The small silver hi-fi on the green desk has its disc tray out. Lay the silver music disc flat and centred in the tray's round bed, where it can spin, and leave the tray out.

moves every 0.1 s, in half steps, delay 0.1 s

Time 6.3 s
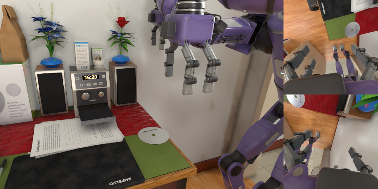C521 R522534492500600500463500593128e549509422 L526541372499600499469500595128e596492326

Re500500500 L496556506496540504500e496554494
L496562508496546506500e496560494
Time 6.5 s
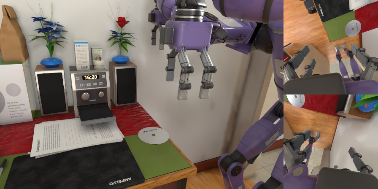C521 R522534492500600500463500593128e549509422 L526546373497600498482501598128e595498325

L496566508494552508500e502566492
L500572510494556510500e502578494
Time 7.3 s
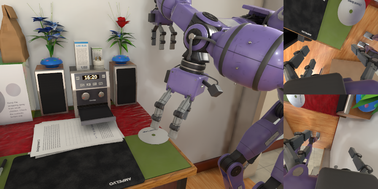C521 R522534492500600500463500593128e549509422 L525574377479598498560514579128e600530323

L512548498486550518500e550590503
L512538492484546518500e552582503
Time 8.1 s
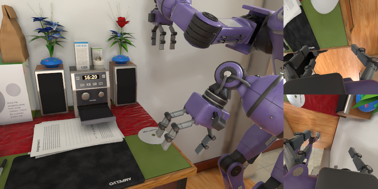C521 R522534492500600500463500593128e549509422 L531590372453588496586547520128e624564325

L508506488490510506500e524522505
L506504492494506502500e514514504
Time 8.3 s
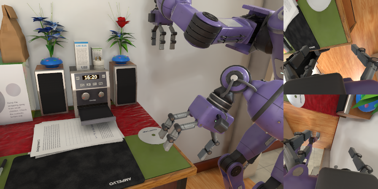C521 R522534492500600500463500593128e549509422 L533591371450587495586550513128e627566326

L502502496
hold
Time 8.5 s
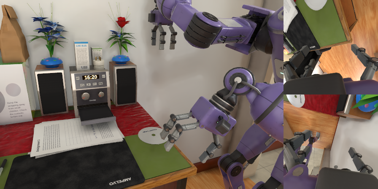C521 R522534492500600500463500593128e549509422 L533591370449586494585551511128e627567326

hold
hold
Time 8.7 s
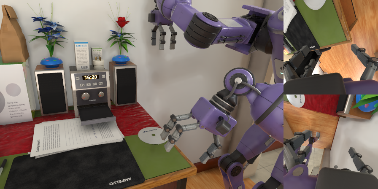C521 R522534492500600500463500593128e549509422 L533591370450586494586551511128e627567326

L500502514498498504497
L499504534496494510489
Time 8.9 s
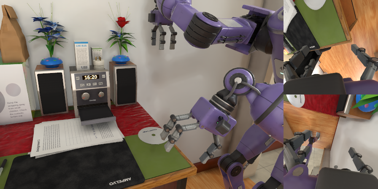C521 R522534492500600500463500593128e549509422 L533591370449586494585551511128e627567326

L495508564496490516500
L494512590494486520480
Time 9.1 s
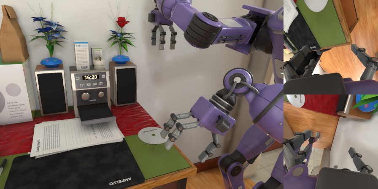C521 R522534492500600500463500593128e549509422 L533591373447584492583554512128e627569328

L495514610493484524500
L493514620491484528477
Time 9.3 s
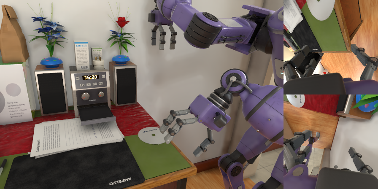C521 R522534492500600500463500593128e549509422 L532593386440578486577562516114e621577338

L493514622491482530500
L493516618493482528490
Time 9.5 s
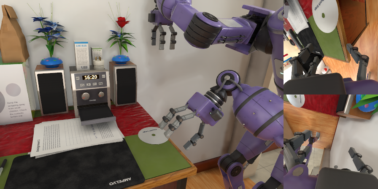C521 R522534492500600500463500593128e549509422 L531595399432571480568571518098e616583350

L490524604493486526500
L488538584495488522500
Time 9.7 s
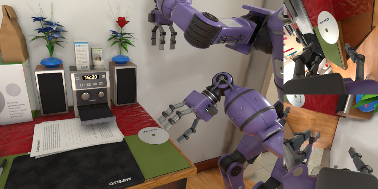C521 R522534492500600500463500593128e549509422 L531596412427563473559578521091e613587361

L487550546496494512500
L488554514
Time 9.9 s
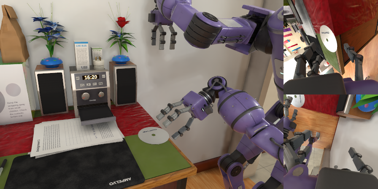C521 R522534492500600500463500593128e549509422 L529601420424557469552582521091e613590367

L490544496
L494528494502500500500
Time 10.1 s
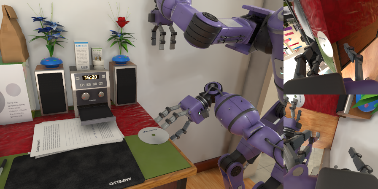C521 R522534492500600500463500593128e549509422 L528607420424556468552583521091e614591367

L498512496
L500504500
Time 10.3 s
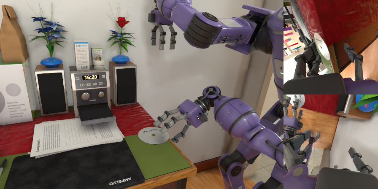C521 R522534492500600500463500593128e549509422 L527609420424556468552583521091e615591367

hold
hold
hold
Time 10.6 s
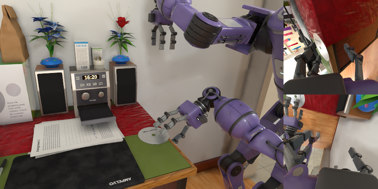C521 R522534492500600500463500593128e549509422 L527609420424556468552583521091e615591367

L500512498
L500524498
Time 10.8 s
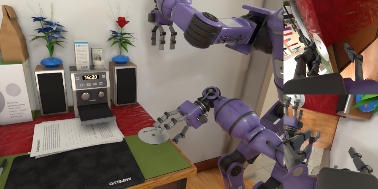C521 R522534492500600500463500593128e549509422 L527610420424556468552583521091e615591367

L500524500
L500518500
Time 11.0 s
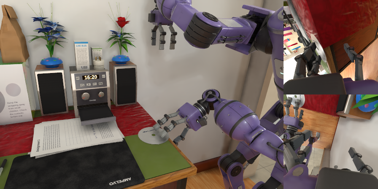C521 R522534492500600500463500593128e549509422 L527613420424556468552583521091e616592367

L506510504
L512508506
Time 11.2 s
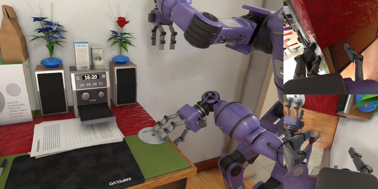C521 R522534492500600500463500593128e549509422 L527614420423556468551583522092e617592367

L520506508
L524506509
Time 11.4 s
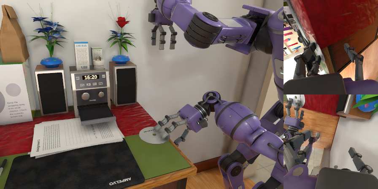C521 R522534492500600500463500593128e549509422 L529614421423555468551584521092e618593368

L522506509
L516506508
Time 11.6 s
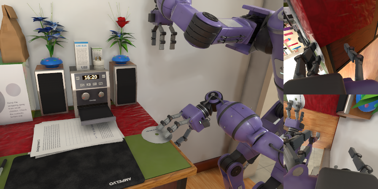C521 R522534492500600500463500593128e549509422 L531614422423555468551583521092e619593368

L510500504
L506494502500500498500e494496496
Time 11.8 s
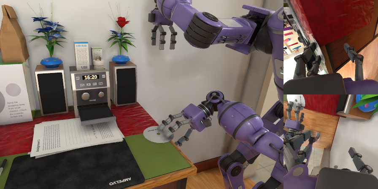C521 R522534492500600500463500593128e549509422 L533613422423555468551583521091e619593368

L502492500498500504500
L500492500494500510489
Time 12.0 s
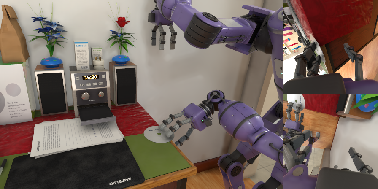C521 R522534492500600500463500593128e549509422 L533613422422554468550584521091e619593368

L500492500490500518500
L502490500489500526473
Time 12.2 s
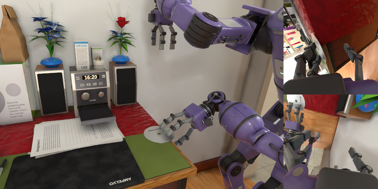C521 R522534492500600500463500593128e549509422 L533612422420550467546587519091e619593368

L502488500489500530500
L500488500487500530460
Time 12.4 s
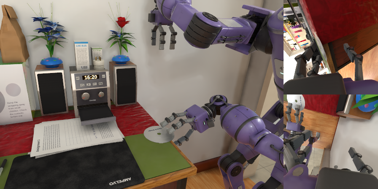C521 R522534492500600500463500593128e549509422 L533610422414537464534593514079e620594367

L500488500487500530468
L502488500489500530470
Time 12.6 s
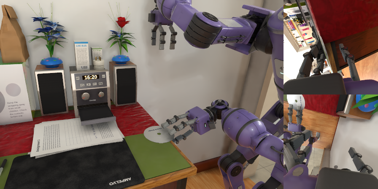C521 R522534492500600500463500593128e549509422 L533609422411525463523597509047e621594367

L502488500489500528500
L502488502487502528485e494496500
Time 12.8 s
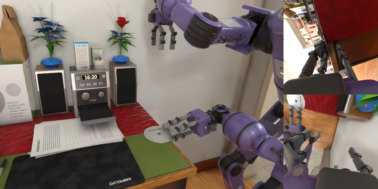C521 R522534492500600500463500593128e549509422 L534608422409513462512599505031e621594368

L500490502491502522500e492496500
L500494500494500514500e494498502
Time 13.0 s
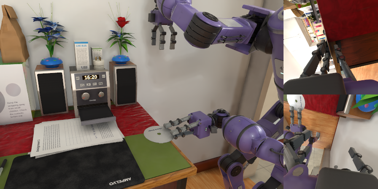C521 R522534492500600500463500593128e549509422 L534607423407503462503600501024e620594368

L500496500496500508500
hold
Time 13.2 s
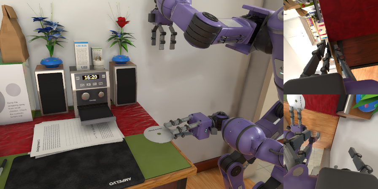C521 R522534492500600500463500593128e549509422 L534606423407500462500600500024e620593368

hold
L500500500500500500476
hold
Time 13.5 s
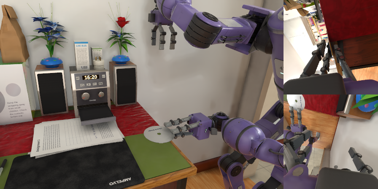C521 R522534492500600500463500593128e549509422 L534606423407499462499600500024e620593368

hold
hold
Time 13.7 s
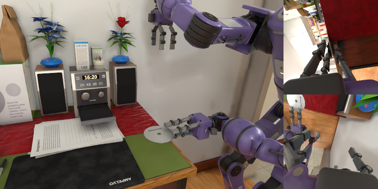C521 R522534492500600500463500593128e549509422 L534606423407499462499600500009e620593368

hold
hold
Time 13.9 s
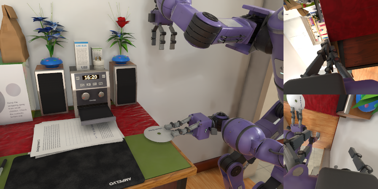C521 R522534492500600500463500593128e549509422 L534606423407499462499600500000e620593368

L500498500
L500490498
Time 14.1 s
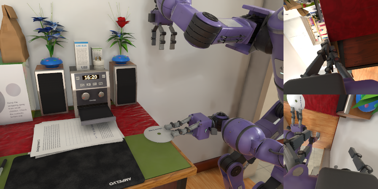C521 R522534492500600500463500593128e549509422 L534606423407499462499600500000e620593368

L498480498
L494460498
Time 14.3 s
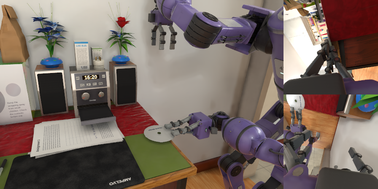C521 R522534492500600500463500593128e549509422 L534604422407499463499600500000e620593367

L486442498
L464438499502502496500e466480491
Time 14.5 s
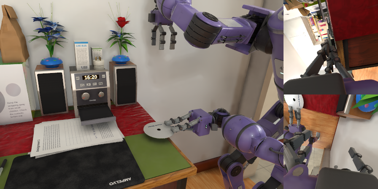C521 R522534492500600500463500593128e549509422 L532598422407499462500600500000e618592366

L438442501502504492500
L416454504504508490500
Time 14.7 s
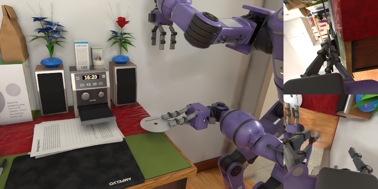C521 R522534492500600500463500593128e549509422 L526591422407502464503600500000e613589366

L402468508504512488500
L398474508504512486500e442460499
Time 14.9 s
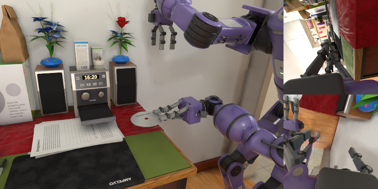C521 R522534492500600500463500593128e549509422 L518588423406506466506600501000e610588366

L398476508506512486500e440456501
L396476506506512486500e444456503
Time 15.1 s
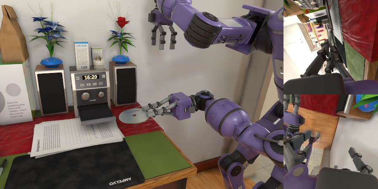C521 R522534492500600500463500593128e549509422 L504585424405512471512599503000e601581367

L398476508504512486500e446456507
L400478510504512486500e446454511
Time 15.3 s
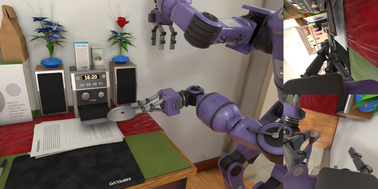C521 R522534492500600500463500593128e549509422 L493582425405518475517598504000e595576368

L404484514504512488500e448456517
L421496526504508492500e457466531
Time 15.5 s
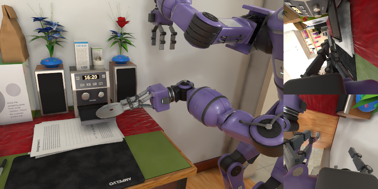C521 R522534492500600500463500593128e549509422 L482580426405522479522597504000e589572370

L441510537502504494500
L459518543
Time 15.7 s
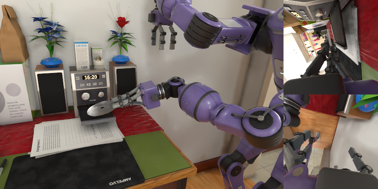C521 R522534492500600500463500593128e549509422 L475581430405525481524597504000e585569375

L471520539
L483516528502502500500
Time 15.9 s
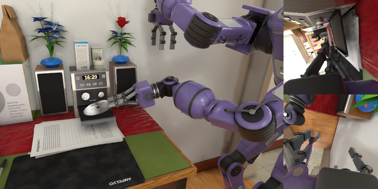C521 R522534492500600500463500593128e549509422 L472583435405525481525597504000e583568381

L490510516
L496506508
